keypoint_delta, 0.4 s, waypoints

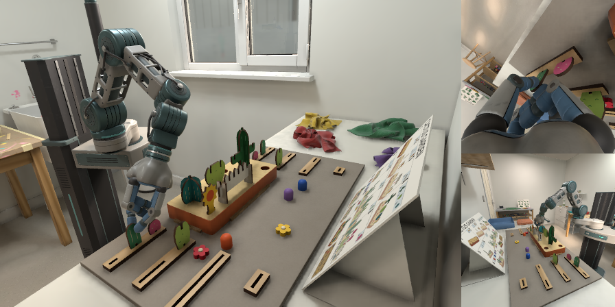R -250 403 561, -33 82 -47, 82 0 -58, 2, tips 0 -10 158, -23 0 96, 0 10 159, 16 0 126. Base. Camera 477, -2 39 92, 100 6 0

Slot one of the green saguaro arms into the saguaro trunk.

R499493499504499498496499503t500507496i499500503m500492496r503500496 B500500500
